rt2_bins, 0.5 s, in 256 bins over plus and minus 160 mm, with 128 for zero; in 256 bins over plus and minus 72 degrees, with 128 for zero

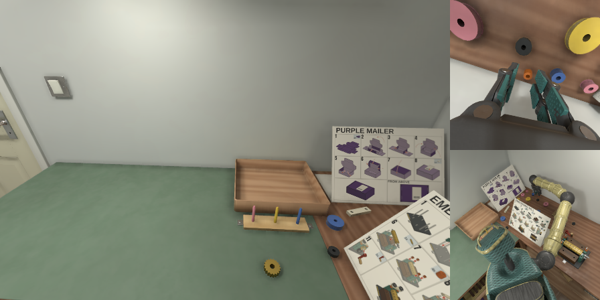R 926 -477 75, 11 -19 -98, 84 55 -1, 35. Base. Camera 127 49 598, 74 48 -47, 55 -84 0

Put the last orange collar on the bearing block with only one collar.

0 143 120 114 128 127 124 175 128 128 128
